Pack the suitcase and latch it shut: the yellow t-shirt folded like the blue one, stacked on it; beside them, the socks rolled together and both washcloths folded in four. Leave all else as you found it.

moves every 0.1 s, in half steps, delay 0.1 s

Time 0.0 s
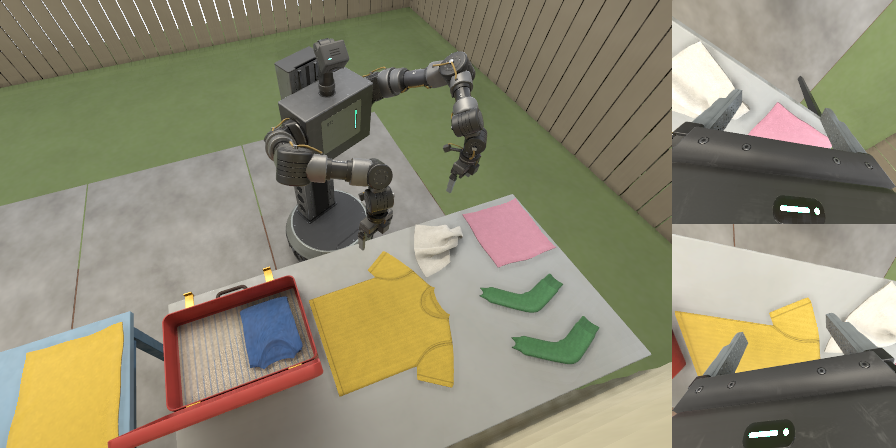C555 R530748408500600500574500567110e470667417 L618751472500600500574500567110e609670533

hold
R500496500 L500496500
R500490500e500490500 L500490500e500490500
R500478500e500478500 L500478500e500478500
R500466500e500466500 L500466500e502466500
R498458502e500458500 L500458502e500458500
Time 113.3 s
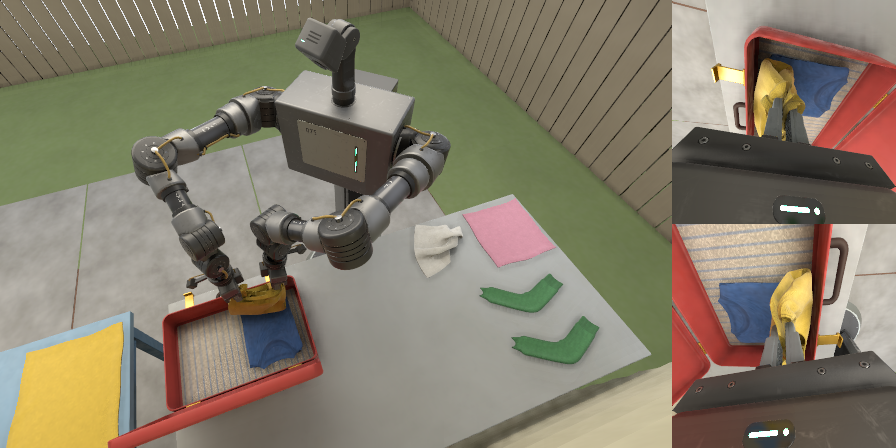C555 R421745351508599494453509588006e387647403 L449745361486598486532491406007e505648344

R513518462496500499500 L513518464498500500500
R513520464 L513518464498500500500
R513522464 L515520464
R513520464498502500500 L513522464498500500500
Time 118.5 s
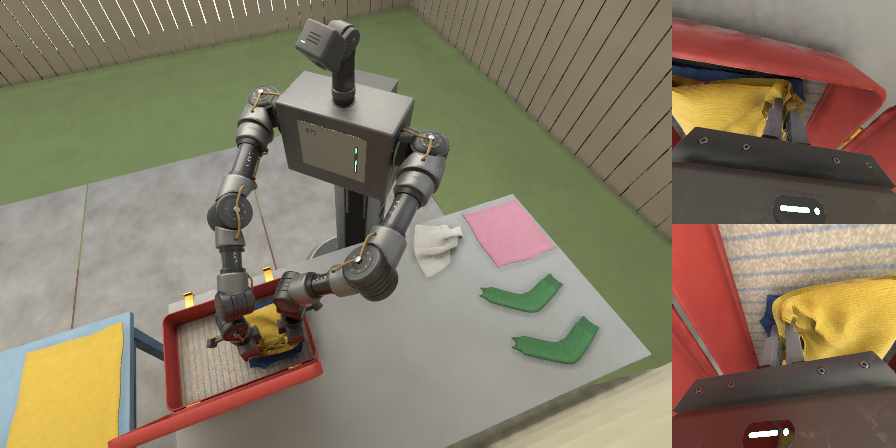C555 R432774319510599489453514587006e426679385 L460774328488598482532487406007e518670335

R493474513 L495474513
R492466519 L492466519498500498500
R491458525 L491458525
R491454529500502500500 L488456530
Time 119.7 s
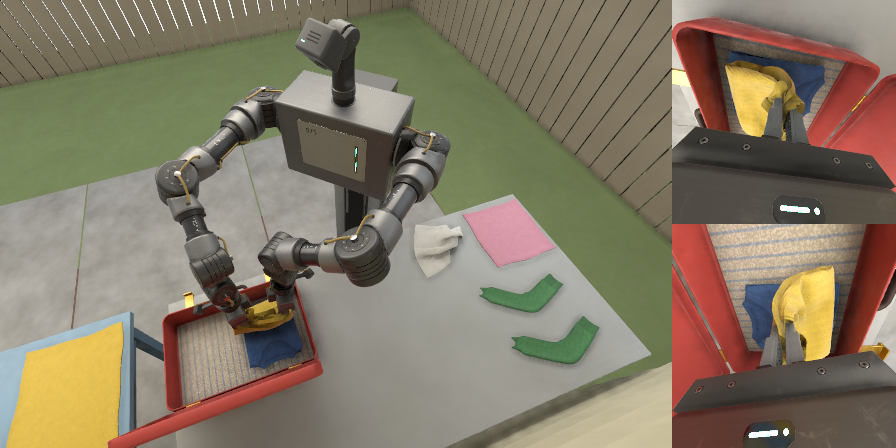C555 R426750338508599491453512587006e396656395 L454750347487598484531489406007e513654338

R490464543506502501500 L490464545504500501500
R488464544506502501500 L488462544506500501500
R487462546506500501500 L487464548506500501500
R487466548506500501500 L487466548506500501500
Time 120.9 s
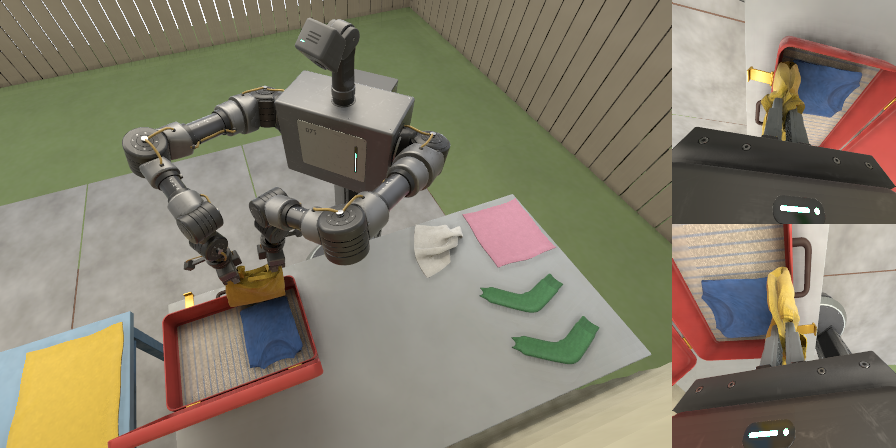C555 R419736365505600500453502588006e381644409 L447736374484599493531499405007e504645345

R497500514502500500500
L501500504
hold
hold
hold
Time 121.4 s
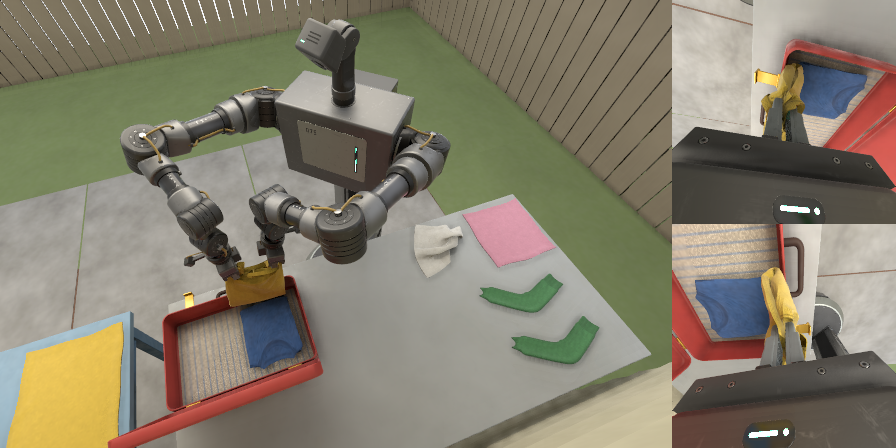C555 R418736367505600501453501588006e379643410 L447736377484599495532500405007e503646346

hold
R502504502 L500504502
R501510506 L497510506
R499518508 L497518507500500502500
R497524506502500498500 L497524506
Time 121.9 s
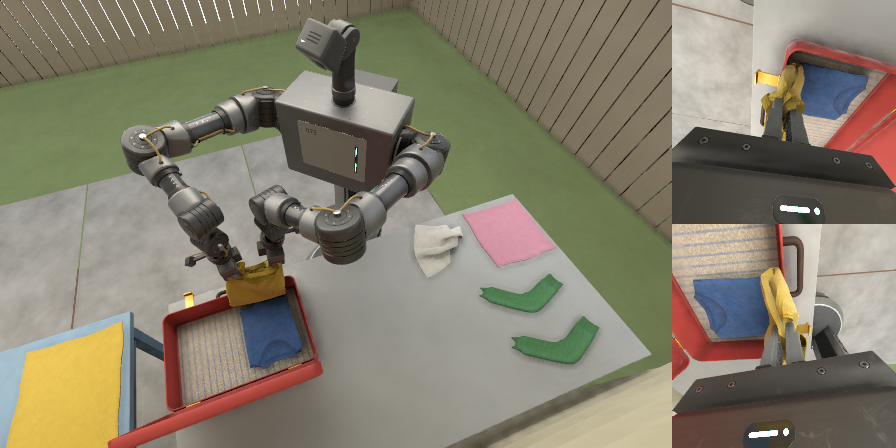C555 R419738368505600501453501588006e379644410 L446738378484599494532500405007e502647347

R500528500 L500526498
R504526489500500500500 L504526489498500500500
R508524477 L509522475
R512520468498502500500 L512522468498500500500
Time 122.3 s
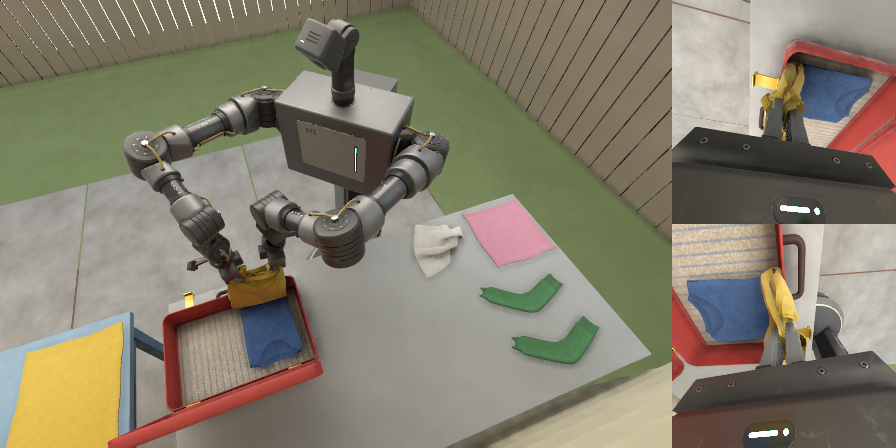C555 R419742367505600502452501588006e379647409 L447742376484598494532499405007e502650346

R515520464496500499500 L513520466498500500500
R513520466496500499500 L512520468
R510520469 L512520470498500500500
R510518469498502500500 L512520468496500499500
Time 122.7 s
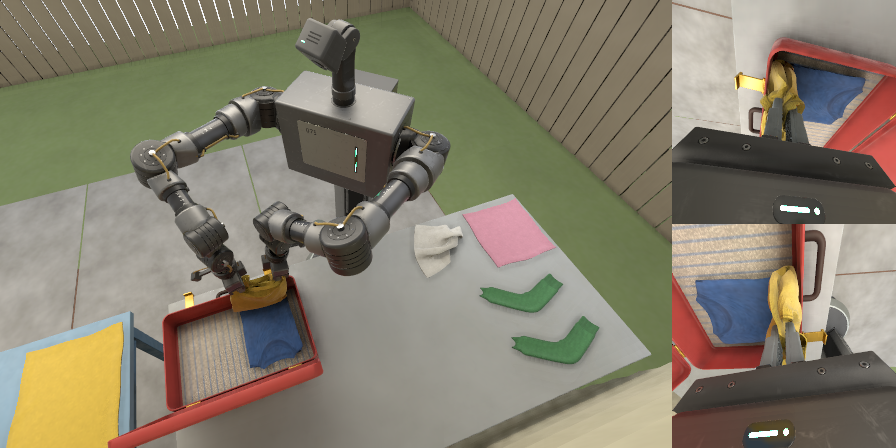C555 R421747359506600500452503588006e384652404 L449747369484598492532498405007e506654343

R512518468496500499500 L510518467
R512520468496500499500 L510518467496500499500
R510520469496500499500 L512520468e512502492
R510520469 L512520470496500499500e512502492
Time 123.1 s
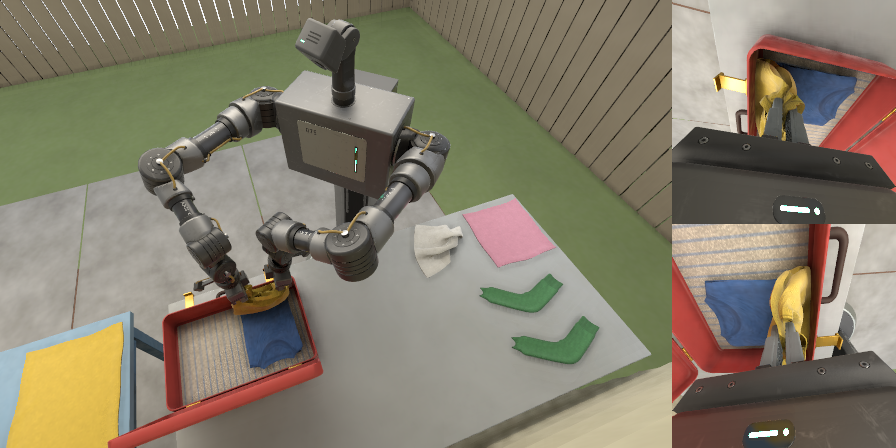C555 R423751354507600498452505588006e387654401 L451751363485598490532495405007e508656341

R510520469496502499500 L510518469
R512518470 L509520471498500500500
R509520471496500499500 L512520470498500500500
R512520470 L512522470496500499500
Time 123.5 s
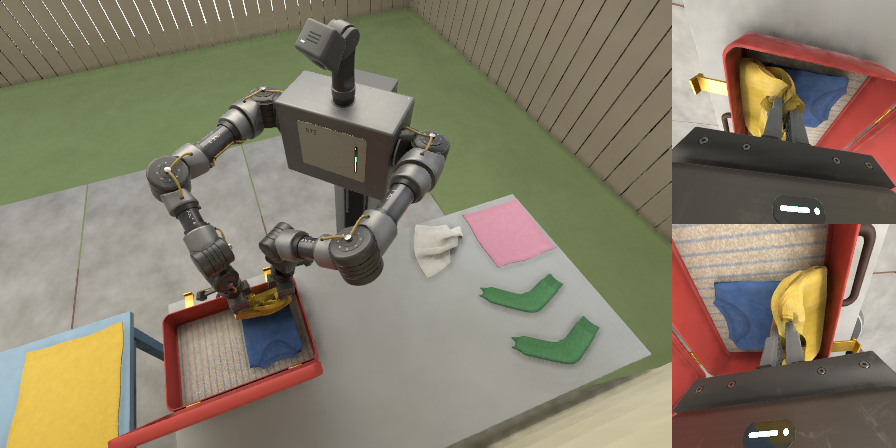C555 R426755347507600496452507588006e393659397 L454755356485598488532494405007e511658339

R510522469496500499500 L509520471
R510520469 L509520471496500499500
R509522471496502499500 L510520469
R511520472 L510522469498500498500
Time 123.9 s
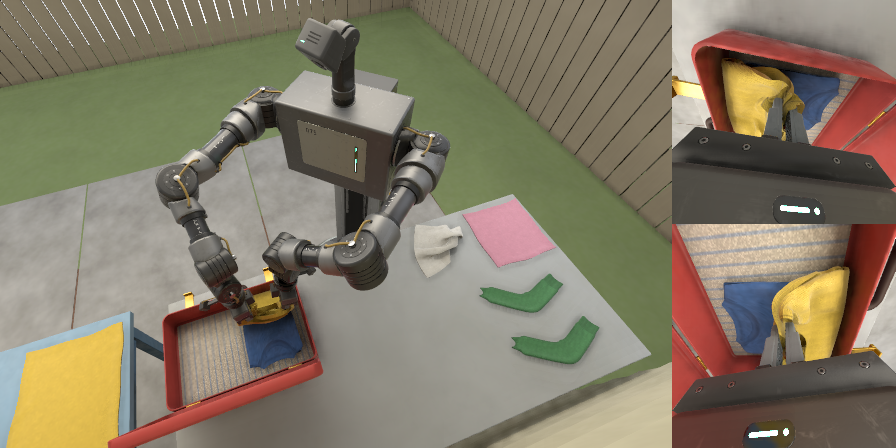C555 R428760341508600494452509587006e398663394 L456760350485598486531491405007e513661338

R510522469496500499500 L510522469498500498500
R510522469 L509522471496500499500
R508522469496500499500 L510522469
R508520469 L509522471496500499500
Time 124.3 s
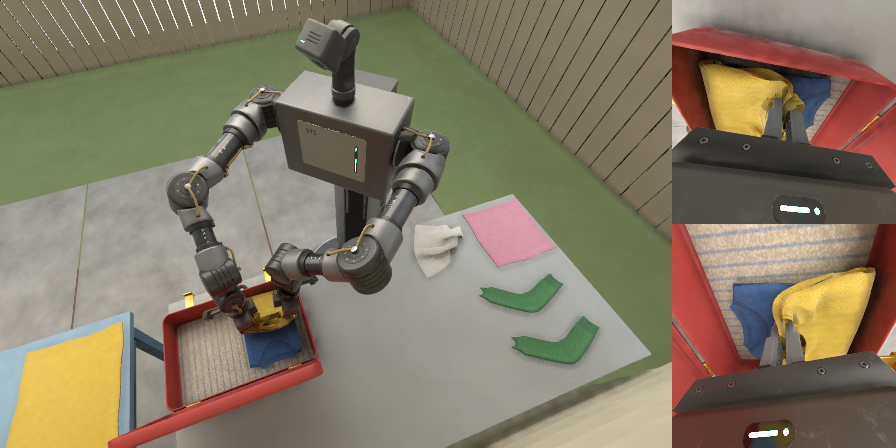C555 R430764334508599492452511587006e404667391 L457764344486598484531489406007e515664336

R507522471496502499500 L509522471
R509524473 L507524473
R507526473 L507526473498500500500
R507528475496500499500 L507526475496500499500
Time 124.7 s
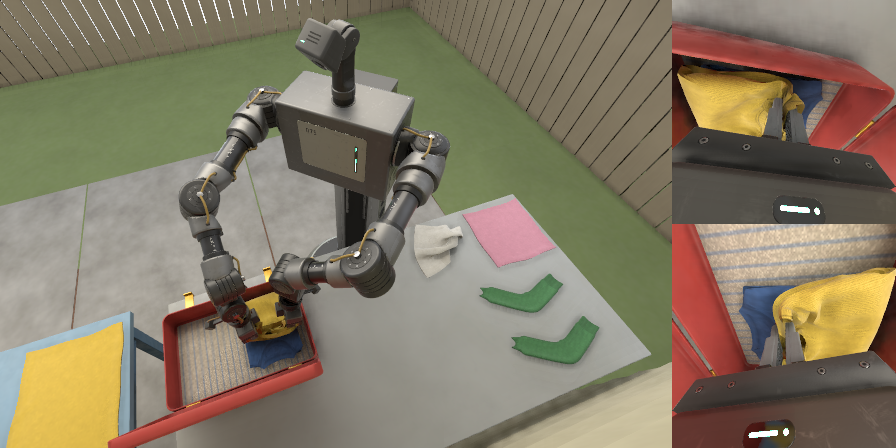C555 R431768329509599491453512587006e408670389 L459768339487598483531488406007e517666336

R506526477 L506526479
R503522482 L504522480e495510503
R503516486 L503518486e498506502
R502512490 L502512490498500500500
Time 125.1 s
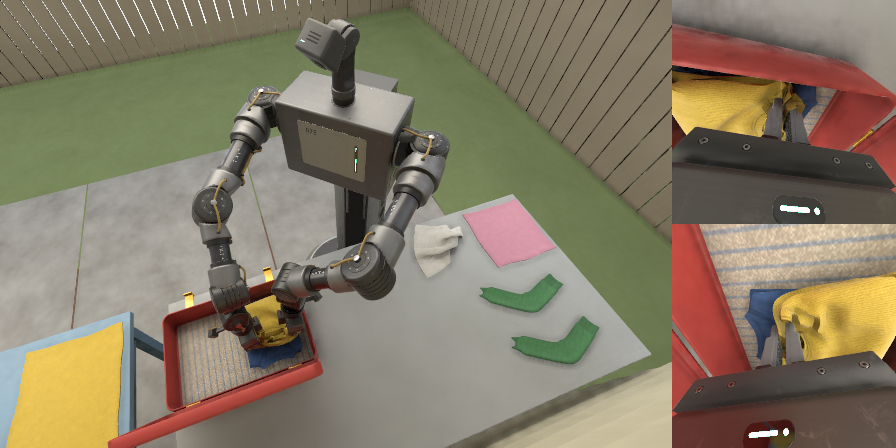C555 R432774325509599489453514587006e417676387 L460774334487597482531486406007e517670336

hold
hold
hold
R500500498498500500505 L502500500
R501500496498502500515 L502500498500500500514
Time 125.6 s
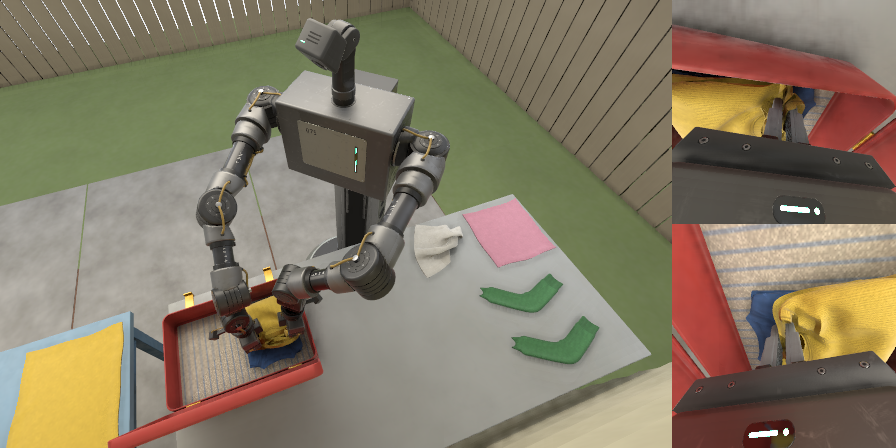C555 R432775324509599489453514587006e418677387 L460775334487597481531486406007e517670336

R501500492 L503500493
R503500486500500500518 L505498487502500500529
R506500477502500500500 L508498477504500501500
R509498471504500501500 L512496470504500501500
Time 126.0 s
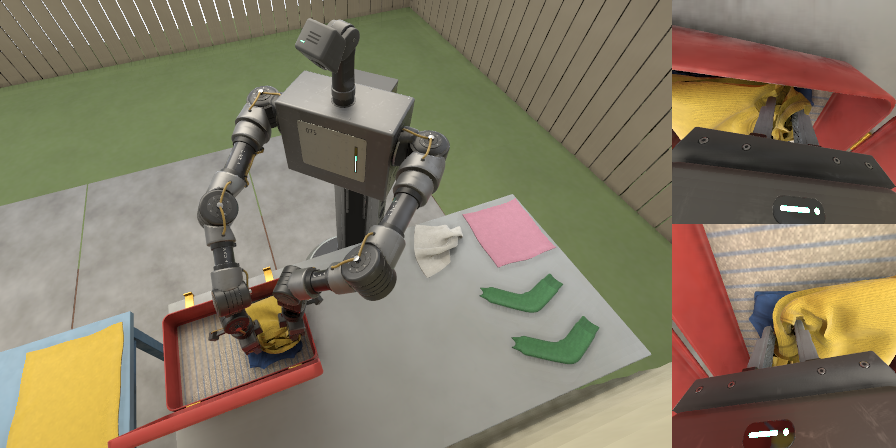C555 R432775323509599489453514587035e419678387 L461775332487597482531486406031e518670336

R510496478e577526492 L510498478
R506496489e555524498 L504498491
Re540524501
Re544528502
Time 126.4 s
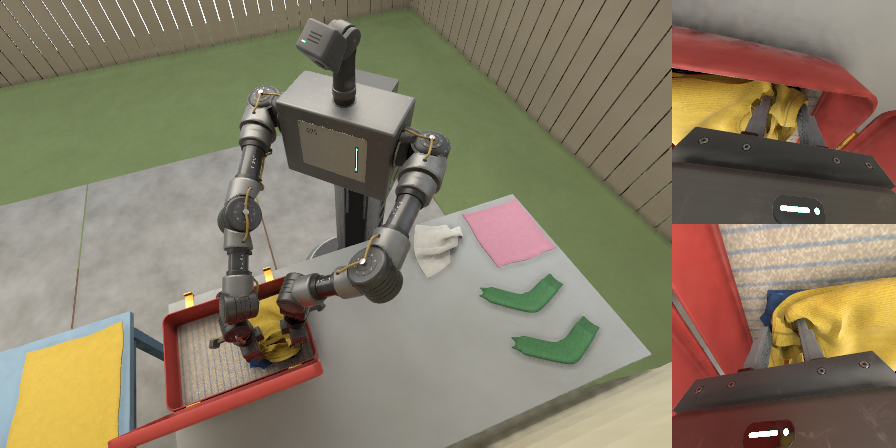C555 R434774318509599490453513587036e433683385 L463774328487598483531488406036e520670334

Re546528505
Re546528506 L502500500502500500500
Re537530509
R504496489500500502504e510508502 L504498491500500500504
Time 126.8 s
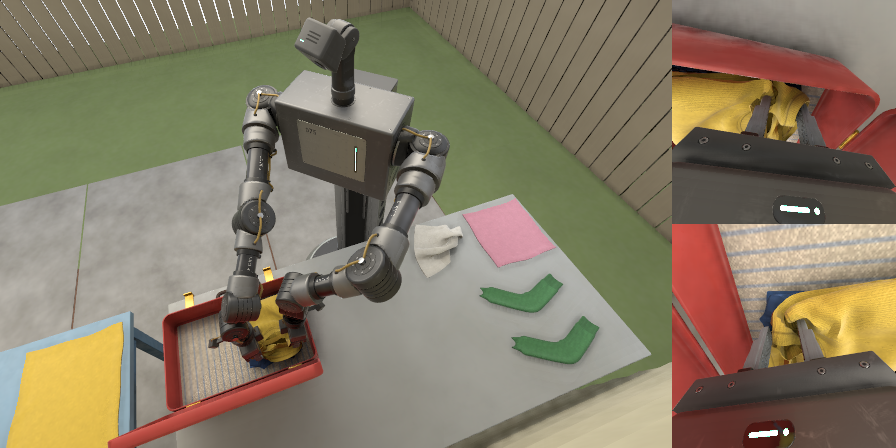C555 R434774319509599490453513587036e442688386 L462774328487598484531488406036e520670334

R507488471e471468491 L507490473500500500500
R507480473e454444485 L508480469
R502474488e461446489 L506470481
R500466500498502498500e458448494 L500462502498502500500
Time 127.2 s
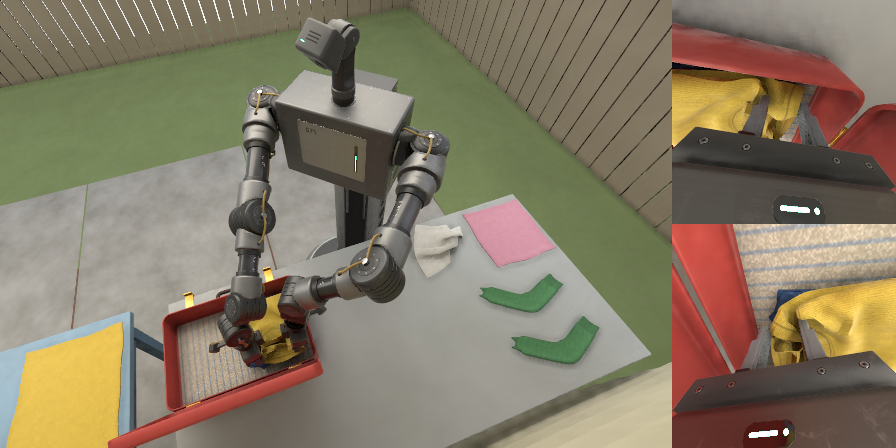C555 R435772315508599491453512587040e440684385 L463772324487598484532489406040e522668333

R496454511 L498454512
R495450517496500497500 L495450517496500499500
R495450517 L492452519
R493452517498498500503 L494454519496500497503
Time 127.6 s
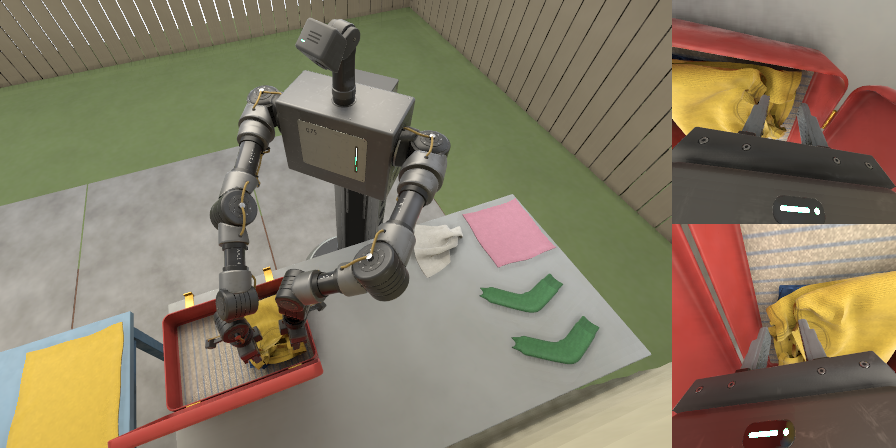C555 R434763316509599489454514587040e425670384 L463762326487598482531487406040e523660333

R494456519 L496458520
R492458521 L498460522
R490460522500500498500 L501462525
R488462522 L501462527e502466502
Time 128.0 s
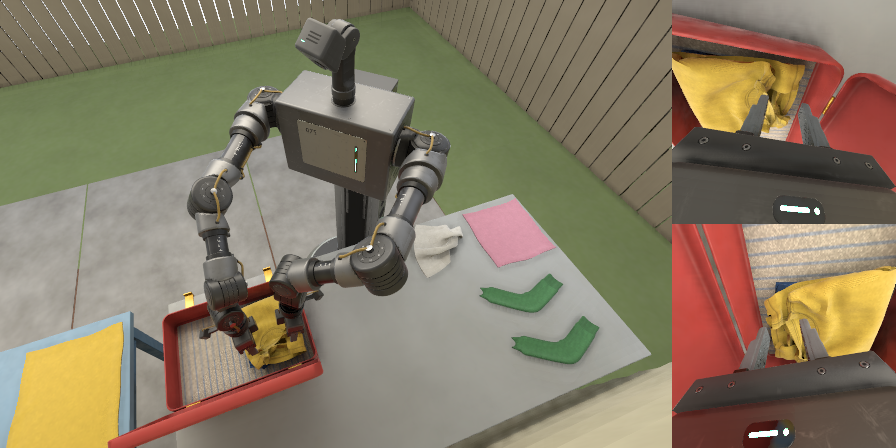C555 R433755320509599488453515587043e417663386 L462755329488597481531486406043e522656333

R485464524 L503462527e499466504
R485462524500500500504 L505464529500500500504e499468504
R483464523 L508464532
R481464525500500500504 L510464534
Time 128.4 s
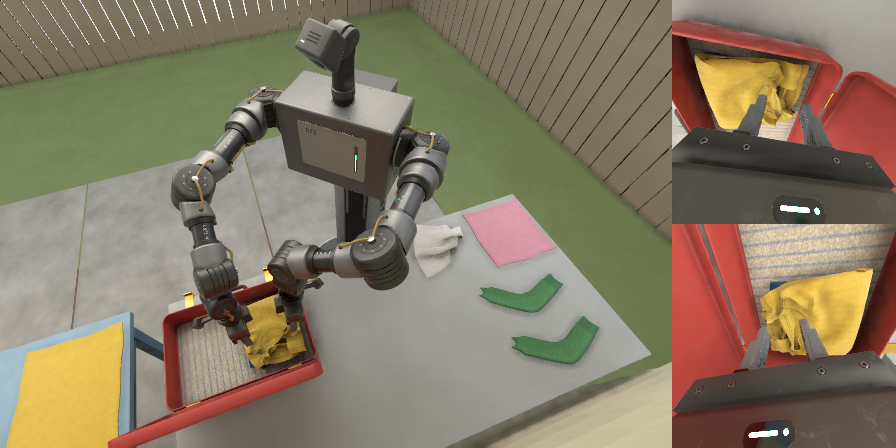C555 R430746325509599487453515587047e407654390 L463746336488597481531486406047e522648334

R481468527 L511466537
R479468527 L511470537
R481474523 L510474534
R484478519 L509478528502500500503
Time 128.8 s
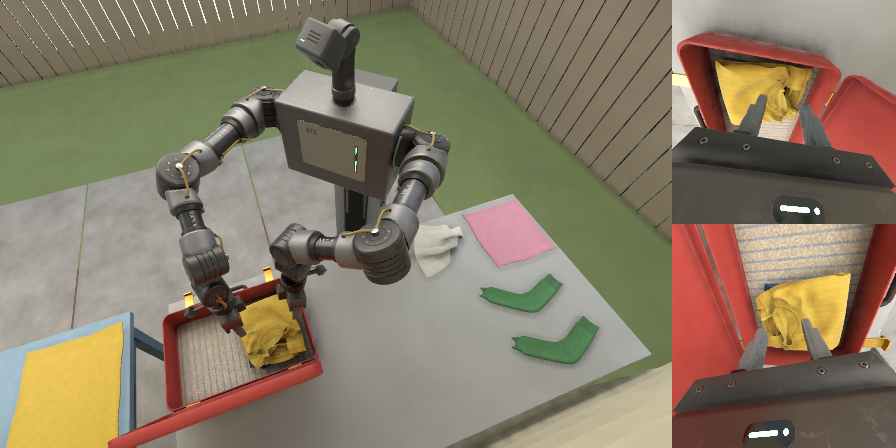C555 R426740330509599487453516587048e399649394 L465740343488597481531486406047e523643334

R489484516502500500503 L508484520
R494490511 L506492513
hold
L500498502
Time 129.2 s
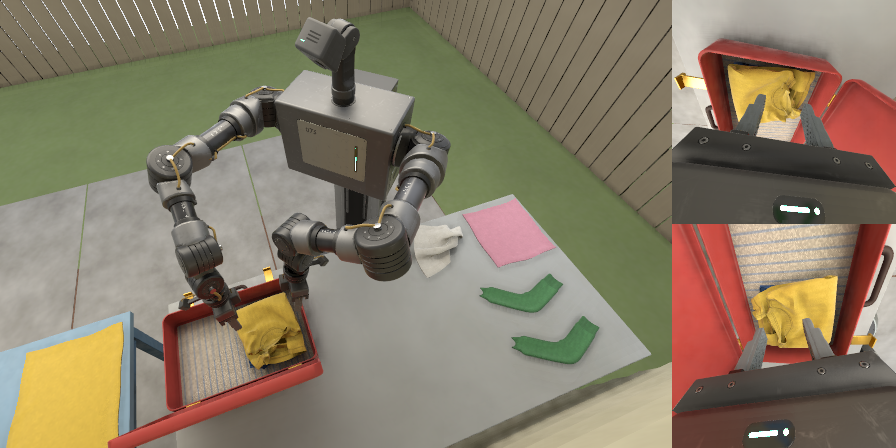C555 R424737333509599488453515587051e397647396 L467737347487597482531486406050e523642335

hold
hold
R500500500
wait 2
R502502500500506498500 L502500500
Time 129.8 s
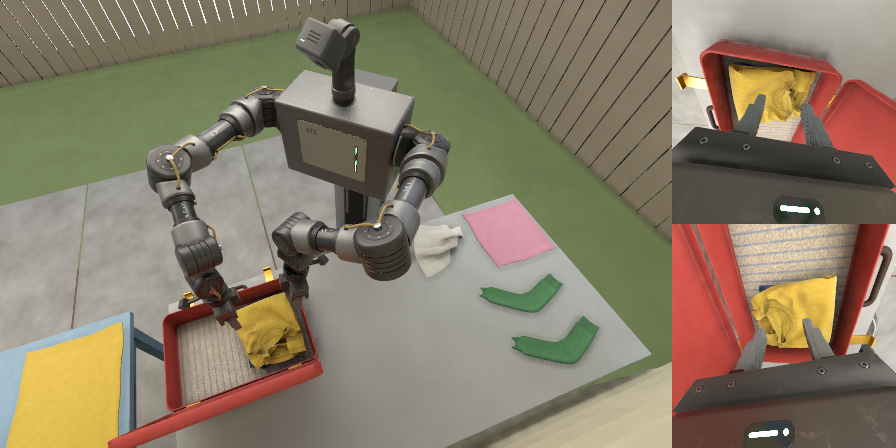C555 R424737333509599488453515587051e397647396 L466737347487598482531486406050e523642335

R504504503500510498503 L504500501500502498500
R503508505500518498500 L508500500
R505512505500524498507 L511500498500504500500
R507516505500530498500 L513500496500506500500
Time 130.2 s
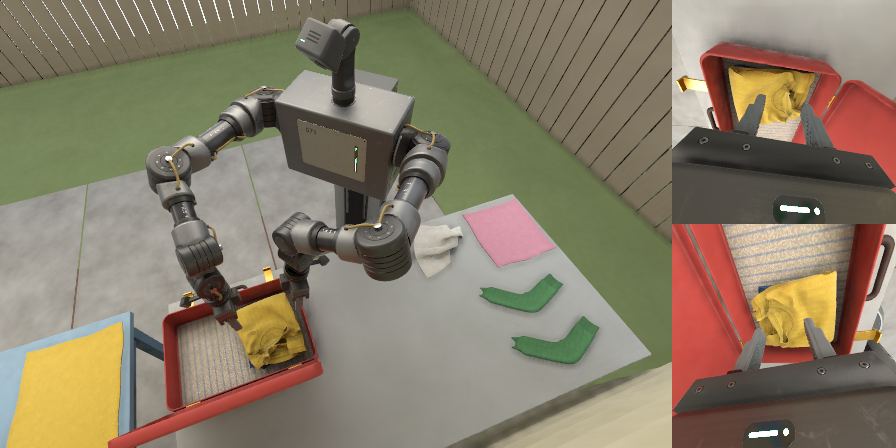C555 R424738333509599487464515592058e396649396 L468737347488598482529486405050e524642334

R511518506501532496504 L515500497500506500500
R511518506501534496500 L517500497500506498500
R509518506501534496504 L517500497500506498500
R511518506501534496500 L517500497500506498500
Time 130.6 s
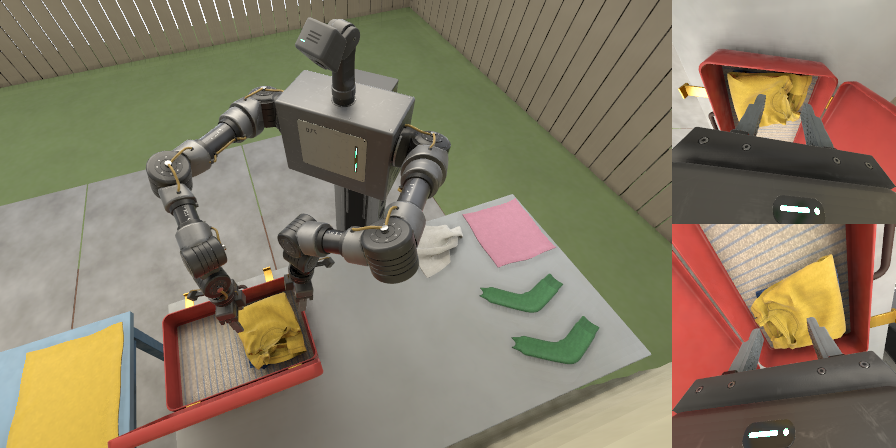C555 R426742334509599486483515597066e395652396 L471737346488598483525486404050e526641333

R511518506501534496504 L517500497500506500500
R511520506501536496500 L517500495500506500500e517492495
R511518504501536496504 L519500495500506500500
R513520507501534496500 L519498495500506498500
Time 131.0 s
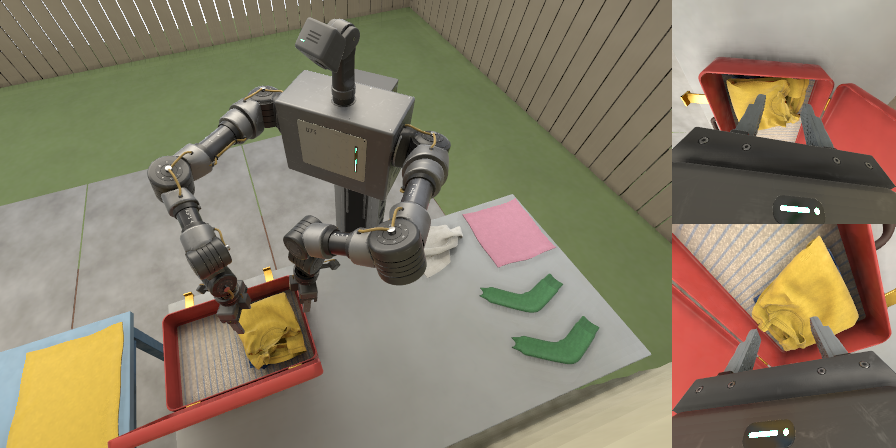C555 R428745335508598484508515599074e394657396 L474737345487598483521486403050e530641332

R513520505501534496504 L519500495500506498500
R511520504501534496500 L519500495500506498500
R513520505501534496503 L521500496500506500500
R513518505501534496500 L521500496500506500500
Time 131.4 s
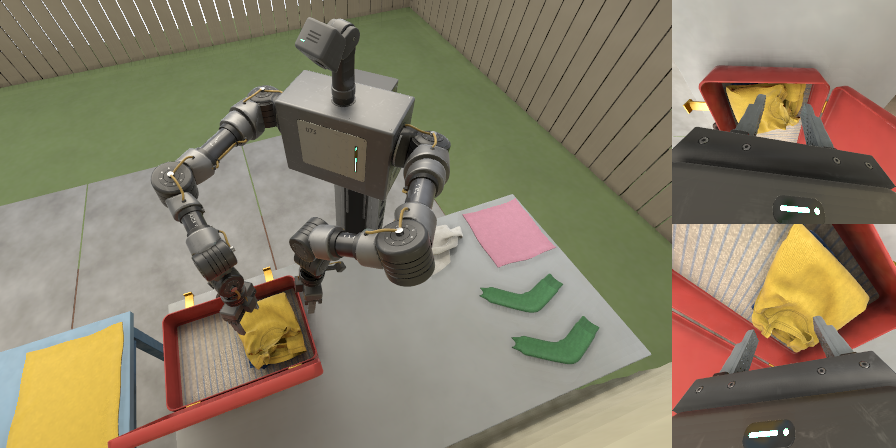C555 R431750336507598483532514594081e394662396 L478737344488598484517486402050e533640331

R513520507503534496500 L521500496500506498500
R515518505503534496500 L521500494501506496500
R517518505501534494504 L520500493501508496500
R517518505501534494500e507512497 L521500494503508496500
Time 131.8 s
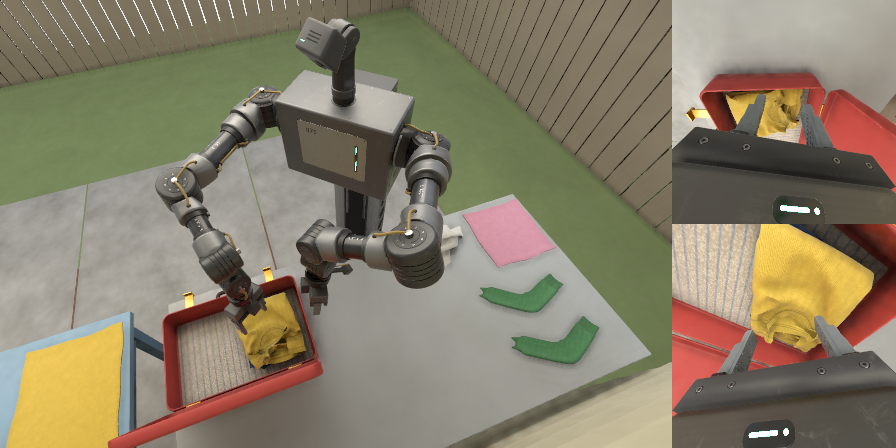C555 R434754337506598483557511582085e396667395 L483737343488598485512486402050e538640330

R519518506501534494500e509516496 L521500494503506496500
R521516506503534494500 L524498492501506494500
R523518506503534494504 L524500492501508494500
R520518504501534494500 L524500492501508496500
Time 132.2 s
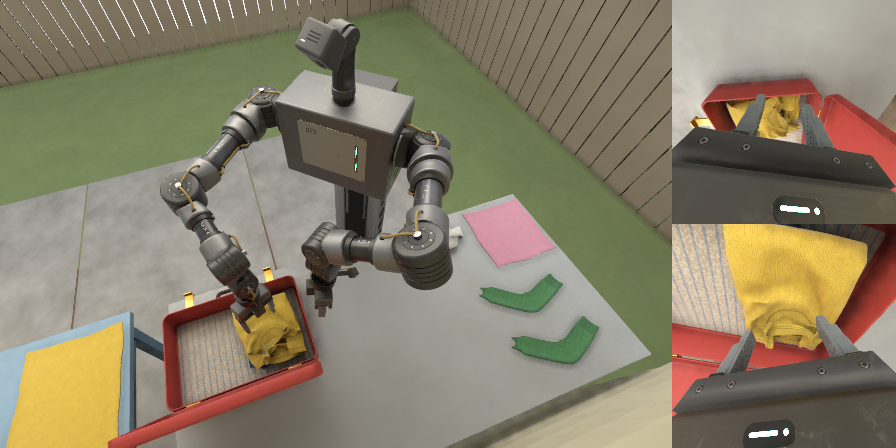C555 R438757338505598483573507568089e397670395 L487737342491599486507487401050e541640329

R520520504501534494500 L526500493501508496500
R516520501501534494500 L528500491501506496500
R516524501503534494504 L528500491501506494500
R510528500503534494500 L528500491501508494500
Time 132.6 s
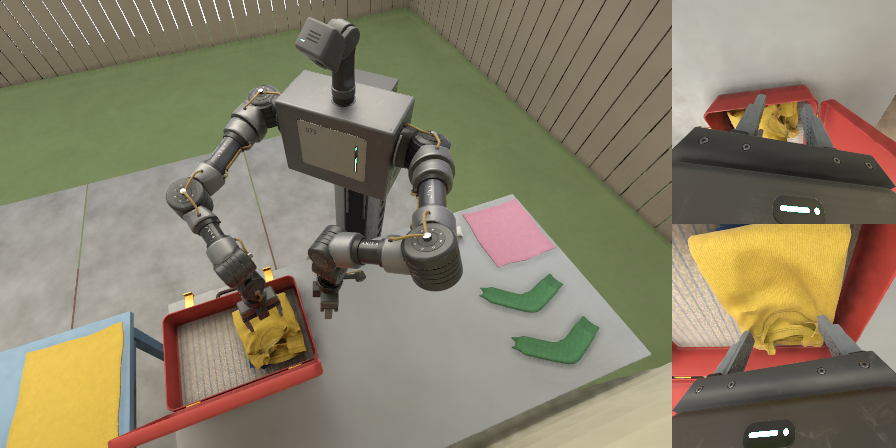C555 R441761339505598483587504548093e400675394 L492737340493599488502488401050e546640328

R509528498501532494500 L528498489501508496500
R505532495501522496500 L530498489500506498500e524492500
R503536494 L530500493500506498500
R503532494 L525500495500506498500
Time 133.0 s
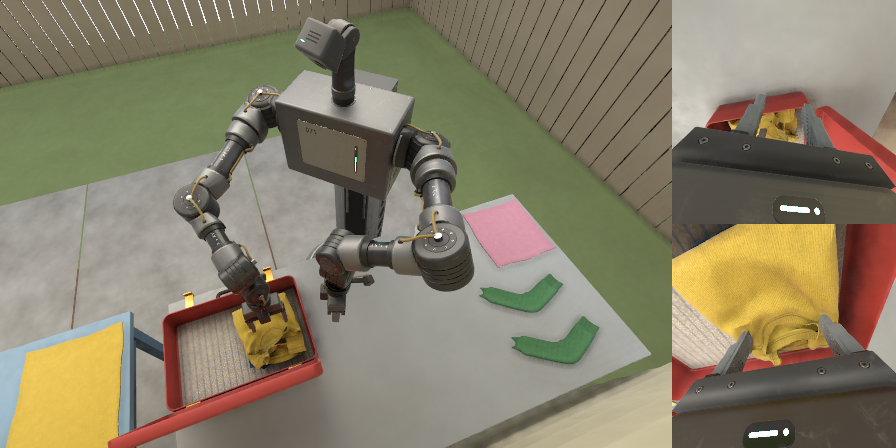C555 R443767338505599484595500531093e402680394 L498737338495599488496488401050e551639328

R501522494 L517500497
R501512496 L509500498500502500500
hold
hold
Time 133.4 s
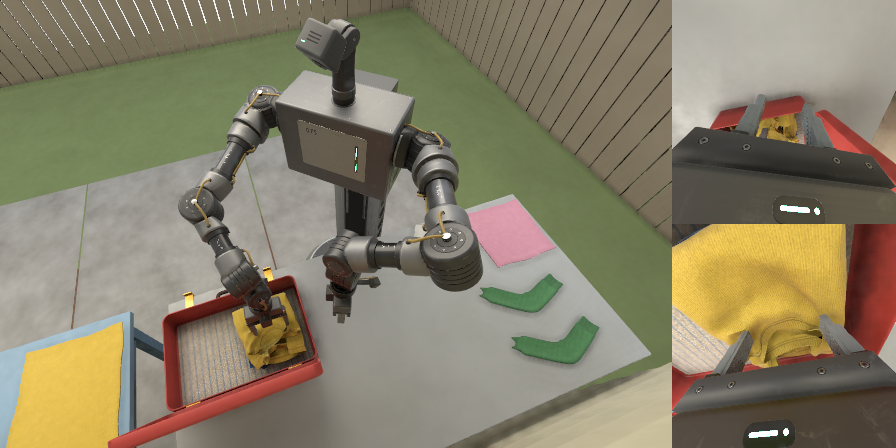C555 R443772337505599484595500532093e404684394 L501737337495599489494488401050e554638327

hold
R503500496
R503500493
R507500487
R506500481
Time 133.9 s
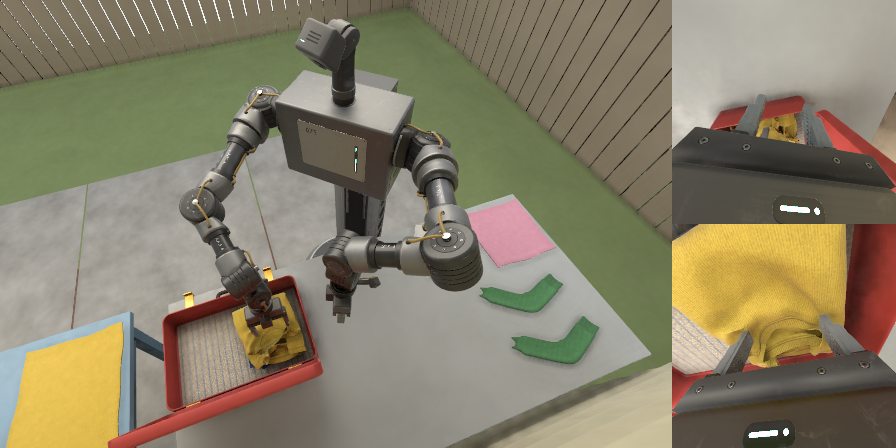C555 R444772336505598484595500531093e405684393 L501737337495599489494488401050e554638327

R508498477
R509500475
R511500474
R509500473
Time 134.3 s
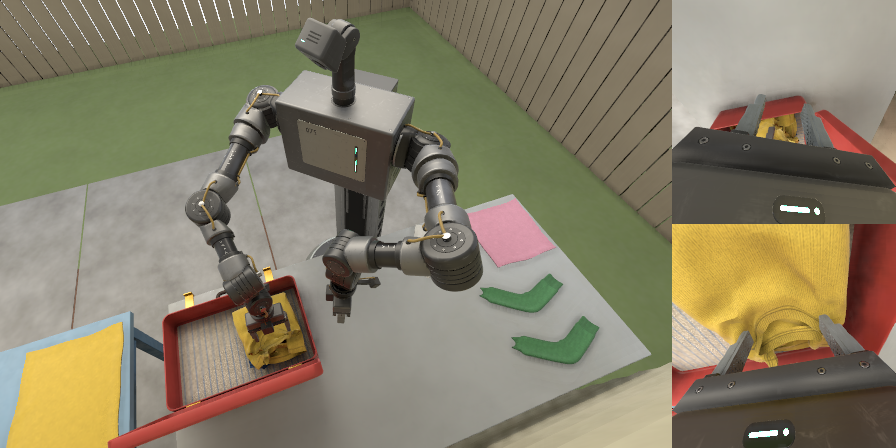C555 R446772331505599484595500532093e412683391 L501737337495599489494488401050e554638327

R509502473
R509504473
R509506473
R509506473
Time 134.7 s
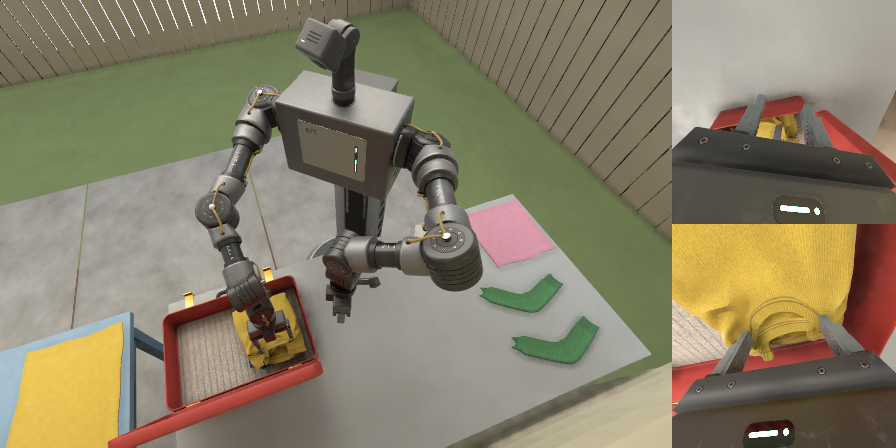C555 R447772325505599484595500532093e419683388 L501737337495599489494488401050e554638327

R509506471
R512508470
R509510471
R509508475
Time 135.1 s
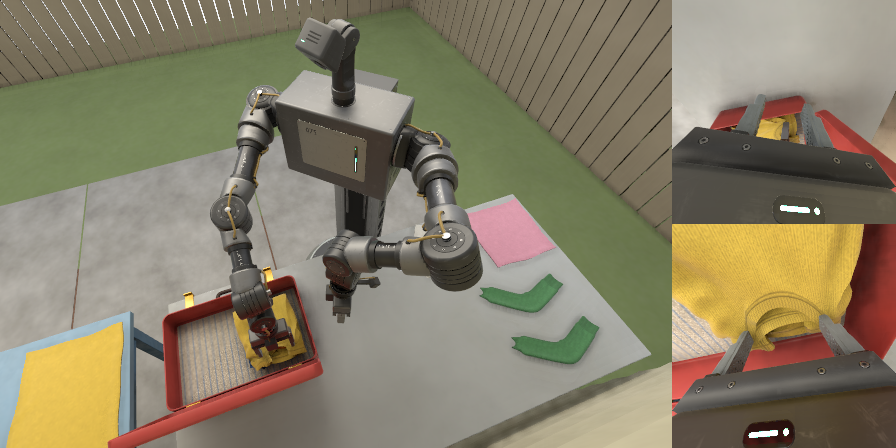C555 R449774319506599484595500532093e431684386 L501737337495599489494488401050e554638327

R505498483
R503488493
R500478498
R498472500
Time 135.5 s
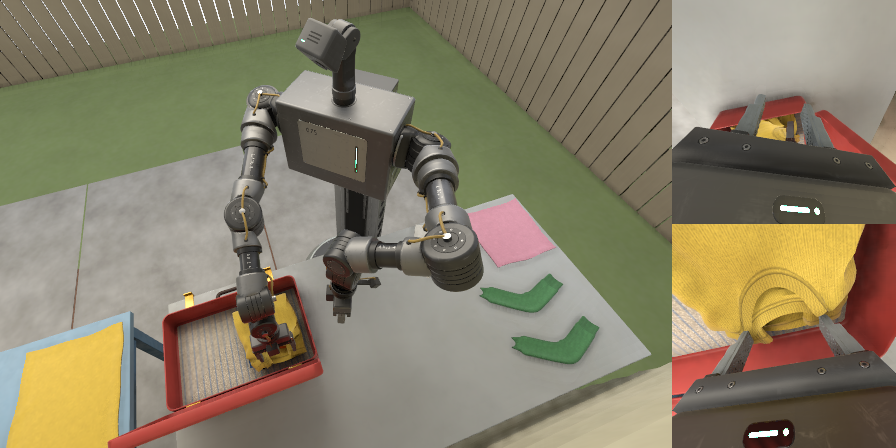C555 R450772317505598484595500532093e435683385 L501737337495599489494488401050e554638327

R498468500
R500470502
R497472504
R495472507
